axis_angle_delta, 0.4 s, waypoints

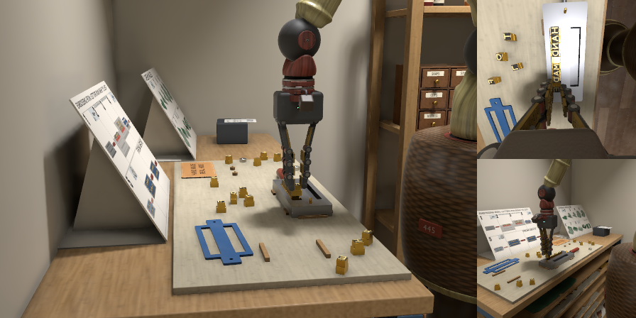R 477 -115 920, 0 0 -100, -92 39 0, 14. Base. Camera 1088 713 1197, -48 -85 -22, -87 50 -1

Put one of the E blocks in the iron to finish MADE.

position: 0.0 -0.1 -0.8; gripper: 1.0
base: 0.0 0.0 0.0
